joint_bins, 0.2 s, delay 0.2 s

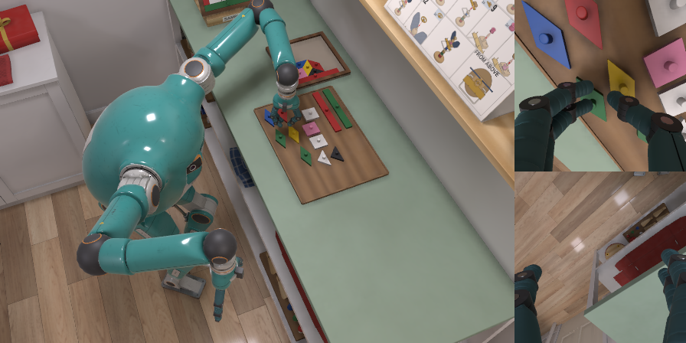R joints 37 124 8 91 -56 104 106, 407 -452 247, 0 0 -100, 0 100 0, 126, tips 0 -75 146, 12 74 147, -12 74 147. L joints 119 93 -81 132 -75 85 68, 391 257 66, 0 1 -100, 100 7 0, 14, tips 0 16 145, 12 -15 147, -12 -15 146. Torso joints 373. Base. Camera 620 -884 1443, -16 54 -82, 96 26 -1

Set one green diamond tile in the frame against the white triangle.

128 128 128 128 128 128 128 255 128 128 128 128 128 128 128 128 128 127 124 128 129 126 127 128 29 128 128 128 128 128 128 128 128 128 128 128 128 128
